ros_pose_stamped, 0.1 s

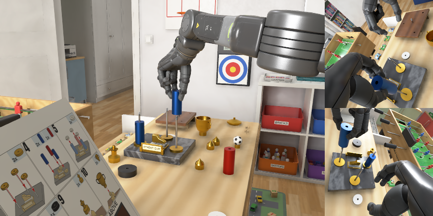R 507 -427 939, -7 11 -99, 82 57 1, 44, tips 15 17 124, 24 76 125, 6 76 125, -10 40 66, -21 39 60. L 515 -242 945, 1 -1 -100, -50 87 -1, 20, tips 15 -29 124, 24 -64 125, 6 -64 125, -10 -42 56, -22 -41 51. Base. Camera 596 604 1125, -4 -97 -25, -100 5 0
right_pose: {position: {x: 0.5065, y: -0.4270, z: 0.9392}, orientation: {x: -0.462, y: -0.884, z: -0.034, w: 0.059}}
right_gripper: {position: 0.0442}
right_thumb: {thumb_x: 0.0154, thumb_y: 0.0169, thumb_z: 0.1241}
right_index: {index_x: 0.0240, index_y: 0.0758, index_z: 0.1249}
right_middle: {middle_x: 0.0061, middle_y: 0.0764, middle_z: 0.1250}
right_ring: {ring_x: -0.0100, ring_y: 0.0401, ring_z: 0.0659}
right_little: {little_x: -0.0211, little_y: 0.0394, little_z: 0.0595}
left_pose: {position: {x: 0.5146, y: -0.2420, z: 0.9447}, orientation: {x: -0.257, y: 0.966, z: -0.006, w: 0.005}}
left_gripper: {position: 0.0204}
left_thumb: {thumb_x: 0.0155, thumb_y: -0.0289, thumb_z: 0.1238}
left_index: {index_x: 0.0244, index_y: -0.0642, index_z: 0.1249}
left_middle: {middle_x: 0.0058, middle_y: -0.0643, middle_z: 0.1250}
left_ring: {ring_x: -0.0103, ring_y: -0.0420, ring_z: 0.0561}
left_little: {little_x: -0.0219, little_y: -0.0415, little_z: 0.0511}
base: {forward: 0.0000, left: 0.0000, turn_left: 0.000}

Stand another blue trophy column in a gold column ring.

right_pose: {position: {x: 0.5067, y: -0.4266, z: 0.9393}, orientation: {x: -0.462, y: -0.884, z: -0.034, w: 0.059}}
right_gripper: {position: 0.0440}
right_thumb: {thumb_x: 0.0156, thumb_y: 0.0166, thumb_z: 0.1240}
right_index: {index_x: 0.0240, index_y: 0.0750, index_z: 0.1250}
right_middle: {middle_x: 0.0060, middle_y: 0.0758, middle_z: 0.1250}
right_ring: {ring_x: -0.0101, ring_y: 0.0400, ring_z: 0.0658}
right_little: {little_x: -0.0208, little_y: 0.0394, little_z: 0.0596}
left_pose: {position: {x: 0.5145, y: -0.2414, z: 0.9384}, orientation: {x: -0.258, y: 0.966, z: -0.009, w: 0.004}}
left_gripper: {position: 0.0053}
left_thumb: {thumb_x: 0.0182, thumb_y: -0.0549, thumb_z: 0.1142}
left_index: {index_x: 0.0220, index_y: -0.0512, index_z: 0.1207}
left_middle: {middle_x: 0.0055, middle_y: -0.0514, middle_z: 0.1195}
left_ring: {ring_x: -0.0105, ring_y: -0.0422, ring_z: 0.0559}
left_little: {little_x: -0.0215, little_y: -0.0415, little_z: 0.0510}
base: {forward: 0.0000, left: -0.0001, turn_left: 0.000}
